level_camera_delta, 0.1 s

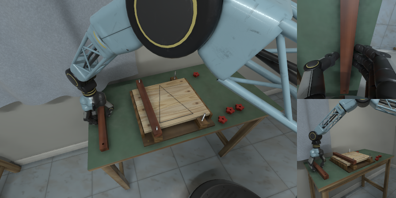R -290 587 419, -4 100 -1, -96 -4 -29, 43, tips 0 -34 176, 30 33 178, 0 32 178, -30 32 178. Base. Camera 1385, -4 74 67, 100 5 0

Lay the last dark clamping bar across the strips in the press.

R500500500500500500493t500505500i500495500m500495500r500494500 B500500500
